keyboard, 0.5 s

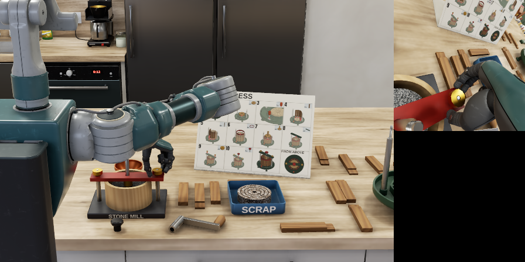R -125 753 1651, 1 100 -4, 74 2 67, 40, tips 15 20 124, 24 74 126, 6 74 125, -10 41 62, -22 39 55. Base. Camera 879, 0 35 94, 100 0 0

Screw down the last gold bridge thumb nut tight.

> a2 f1 s1 q53 j1 ring 0 -1 1 little 0 0 3
